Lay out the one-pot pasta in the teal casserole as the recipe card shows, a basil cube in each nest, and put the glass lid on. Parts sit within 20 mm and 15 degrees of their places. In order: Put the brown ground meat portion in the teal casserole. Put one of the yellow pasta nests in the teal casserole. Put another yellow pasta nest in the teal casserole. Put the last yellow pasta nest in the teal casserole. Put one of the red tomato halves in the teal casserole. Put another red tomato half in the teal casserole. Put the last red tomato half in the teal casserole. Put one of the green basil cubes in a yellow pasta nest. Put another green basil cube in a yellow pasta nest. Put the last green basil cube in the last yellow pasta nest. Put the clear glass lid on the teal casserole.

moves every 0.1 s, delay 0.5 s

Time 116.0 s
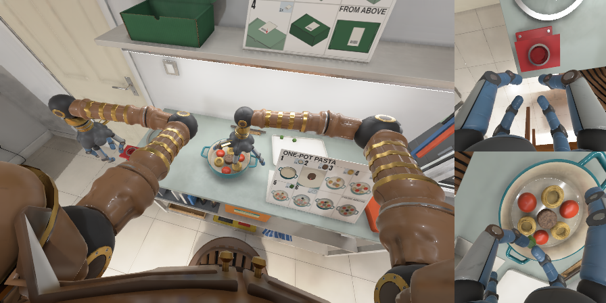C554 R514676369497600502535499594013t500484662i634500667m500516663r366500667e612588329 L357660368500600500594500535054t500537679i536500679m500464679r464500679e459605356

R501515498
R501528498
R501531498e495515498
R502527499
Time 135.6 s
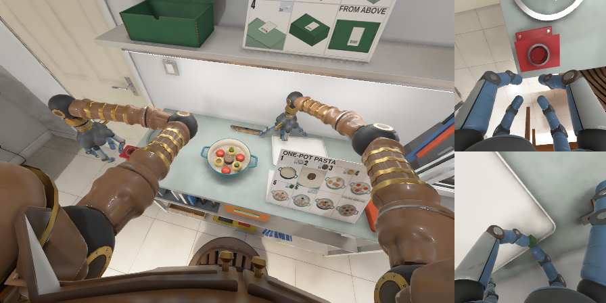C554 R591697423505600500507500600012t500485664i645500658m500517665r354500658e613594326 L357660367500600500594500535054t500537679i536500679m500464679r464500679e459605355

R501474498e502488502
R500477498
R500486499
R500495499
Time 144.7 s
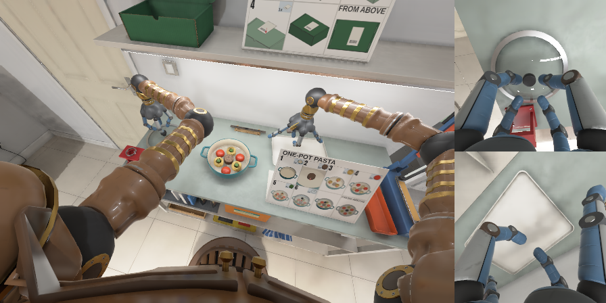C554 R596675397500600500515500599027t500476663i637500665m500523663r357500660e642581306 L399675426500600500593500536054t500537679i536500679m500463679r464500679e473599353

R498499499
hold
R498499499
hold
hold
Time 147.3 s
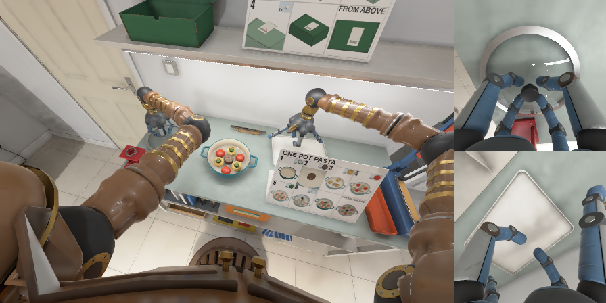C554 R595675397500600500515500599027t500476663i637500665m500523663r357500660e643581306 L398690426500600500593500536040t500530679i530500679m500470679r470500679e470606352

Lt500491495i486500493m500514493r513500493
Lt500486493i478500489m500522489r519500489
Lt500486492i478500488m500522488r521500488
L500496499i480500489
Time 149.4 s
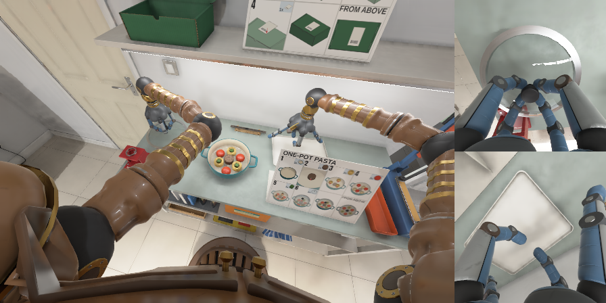C554 R596675397500600500515500599027t500476663i637500665m500523663r357500660e643580305 L408675422500600500593500536026t500523678i523500678m500477678r478500678e484601349

L546492478e533498472
L547496478e531500470
L547499478e529501469
L546500478e527500469
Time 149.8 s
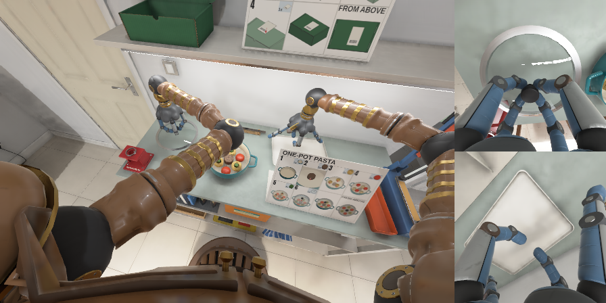C554 R595675397500600500515500599027t500476663i637500665m500523663r357500660e642580306 L427668413500600501593500536026t500523678i523500678m500477678r478500678e502600339

L546501478e525500468
L546501478e523500467
L545501478e521499467
L546502478e520498467
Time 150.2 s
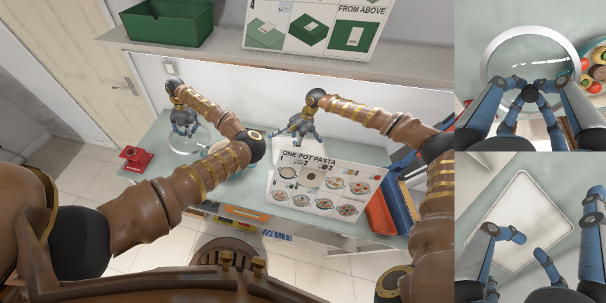C554 R595675397500600500515500599027t500476663i637500665m500523663r357500660e642580306 L448665404500600501593500536026t500523678i523500678m500477678r478500678e518600325

L546503479e518498467
L545502479m501520489e515499468
L542502480e513497470
L534502483e510497476
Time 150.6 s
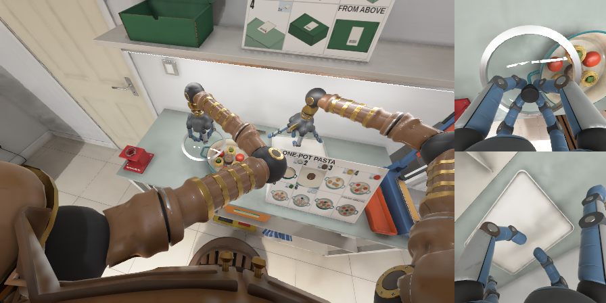C554 R595675397500600500515500599027t500476663i637500665m500523663r357500660e642580306 L469666394500600500593500536026t500523678i523500678m500477678r478500678e530601308

L525500487e506498484
L513499493e503498494
hold
hold
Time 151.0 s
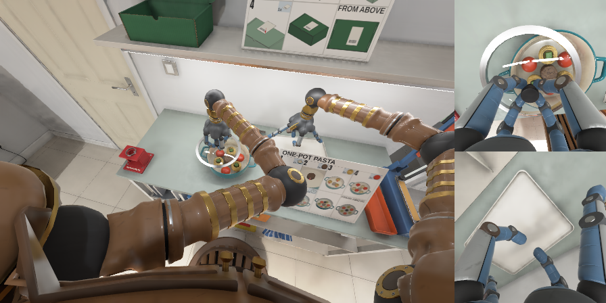C554 R595675397500600500515500599027t500476663i637500665m500523663r357500660e642580306 L490668385500600500593500536026t500523678i523500678m500477678r478500678e538600292

hold
hold
hold
hold
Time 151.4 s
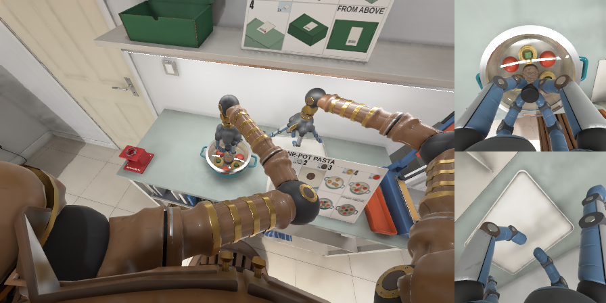C554 R595675397500600500515500599027t500476663i637500665m500523663r357500660e641580307 L501670379499600500593500536026t500523678i523500678m500477678r478500678e541600283

L499497499
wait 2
L498504498
L497510498
L498509498
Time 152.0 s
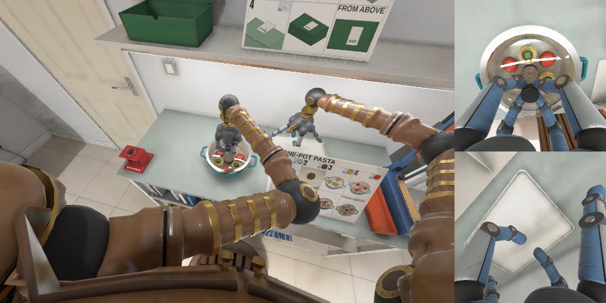C554 R595675397500600500515500599027t500476663i637500665m500523663r357500660e642580306 L501669379500600500593500536026t500523678i523500678m500477678r478500678e541599283

L498505498
hold
L499499499
hold
L499498499500499500500
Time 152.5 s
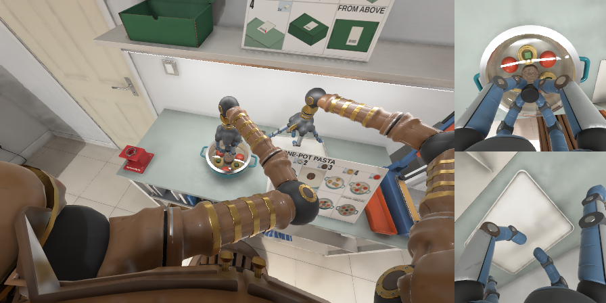C554 R595675397500600500515500599027t500476663i637500665m500523663r357500660e642580306 L501672379500600500593500536026t500523678i523500678m500477678r478500678e541601282

hold
hold
L499499499t500490495i485500492m501515493r514500493
Lt500497499i495500498m500505498r505500498
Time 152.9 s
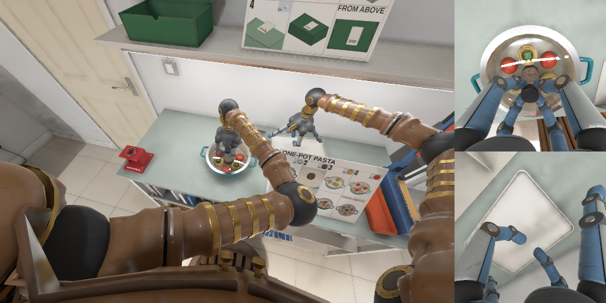C554 R595675397500600500515500599027t500476663i637500665m500523663r357500660e642580306 L501674379500600500593500536026t500523678i523500678m500477678r478500678e541602282

Lt500501500i501500500m500499500r499500500
Lt500501500i501500500m500499500
Lt500501499i501500499m500498499r499500499
Lt500502499i502500499m500498499r499500499
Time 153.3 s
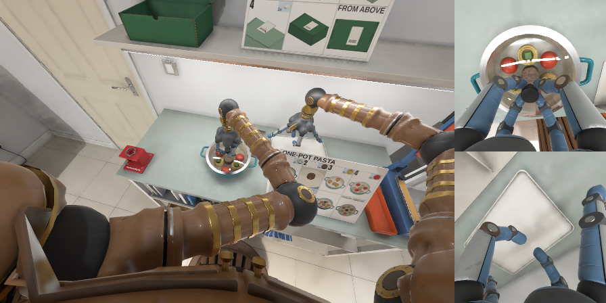C554 R595675397500600500515500599027t500476663i637500665m500523663r357500660e642580306 L501674379500600500593500537026t500523678i523500678m500477678r478500678e541602282

Lt500506499i506500499m500494499r494500499
Lt500513500i513500500m500488500r487500500
Lt500512501i514500500m500487500r486500500
Lt500507501i508500501m500492501r491500501
L498497499m500497501r497500501
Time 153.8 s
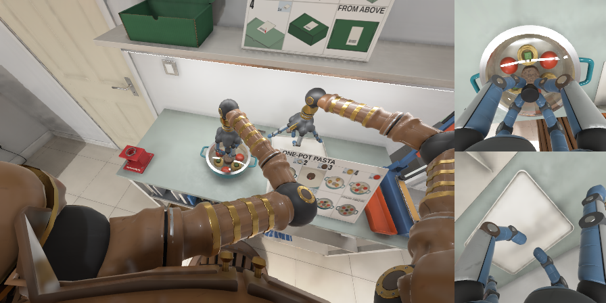C554 R595675397500600500515500599027t500476663i637500665m500523663r357500660e642580306 L501674379500600500593500537032t500526678i526500679m500474679r475500678e541602282

L494487497
L489475496i499500500
L483465493
L477460491e503483509
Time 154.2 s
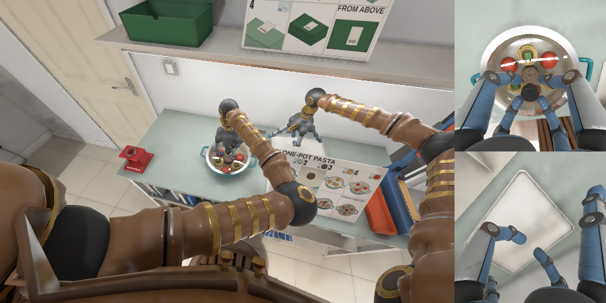C554 R595675397500600500515500599027t500476663i637500665m500523663r357500660e642580307 L501674379500600500593500537056t500538678i538500678m500462678r462500678e541602282

L471462489e501483513
L465466488
L460474486e498488517
L458483485e500476519
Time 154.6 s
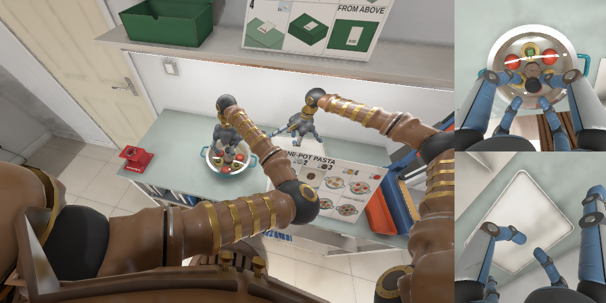C554 R595675397500600500515500599027t500476663i637500665m500523663r357500660e641580307 L498666378500600500593500537059t500539679i539500679m500461679r461500679e541600283

L463491486e499481517
L472496489e496495513
L484499494
L494500497
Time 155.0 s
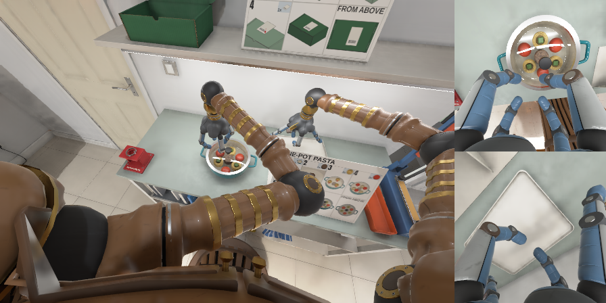C554 R595675397500600500515500599027t500476663i637500665m500523663r357500660e641581307 L485651374500600501593500536059t500539679i539500679m500461679r461500679e542594286

hold
L499500499500500500500
hold
hold
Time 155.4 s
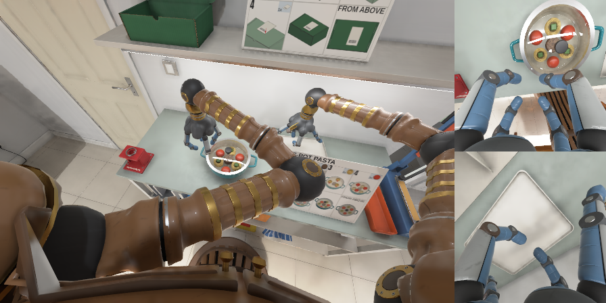C554 R595675397500600500515500599027t500476663i637500665m500523663r357500660e642581307 L471647369500600500593500537059t500539679i539500679m500461679r461500679e542587293

hold
hold
hold
hold
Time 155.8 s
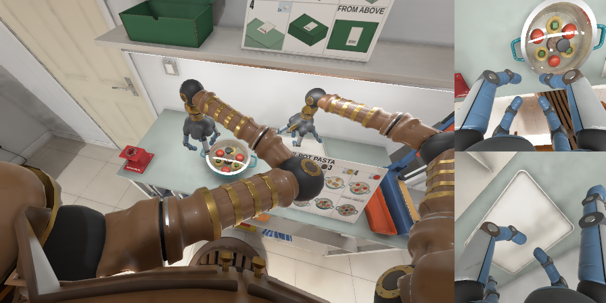C554 R595675397500600500515500599027t500476663i637500665m500523663r357500660e642581307 L471648368500600500593500537059t500539679i539500679m500461679r461500679e542587293

hold
hold
hold
hold
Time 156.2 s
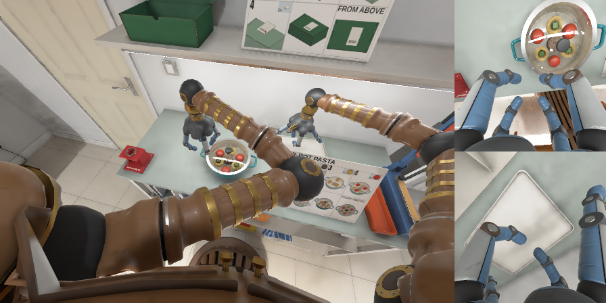C554 R595675397500600500515500599027t500476663i637500665m500523663r357500660e642581307 L471648368500600500593500537059t500539679i539500679m500461679r461500679e542587293

hold
hold
hold
hold
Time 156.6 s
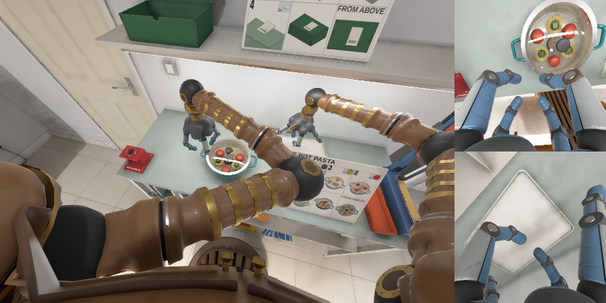C554 R595675397500600500515500599027t500476663i637500665m500523663r357500660e642581307 L471648368500600500593500537059t500539679i539500679m500461679r461500679e542587293

done
